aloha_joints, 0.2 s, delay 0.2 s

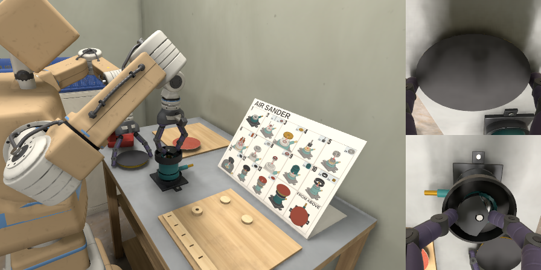R joints 131 -7 -112 79 -70 41 -3, 398 -36 123, 0 1 -100, -100 1 0, 34, tips 0 -26 146, 0 25 146. L joints 111 38 -106 127 -57 7 1, 323 141 19, 0 -34 -94, 100 -1 0, 126, tips 0 74 146, 0 -75 147. Torso joints 369. Base. Camera 39 -721 524, 53 74 -41, 83 -56 5
[1.939, 0.655, -1.852, 2.225, -1.003, 0.128, 0.017, 1.00, 0.000, 0.074, 0.146, 0.000, -0.075, 0.147, 2.285, -0.123, -1.963, 1.379, -1.215, 0.717, -0.048, 0.27, 0.000, -0.026, 0.146, 0.000, 0.025, 0.146, 0.369, 0.000, 0.000, 0.000]

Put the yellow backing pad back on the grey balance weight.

[1.940, 0.655, -1.852, 2.225, -1.003, 0.129, 0.017, 1.00, 0.000, 0.074, 0.146, 0.000, -0.074, 0.147, 2.266, -0.121, -1.962, 1.392, -1.207, 0.692, -0.035, 0.15, 0.000, -0.014, 0.142, 0.000, 0.006, 0.140, 0.369, 0.000, 0.000, 0.000]
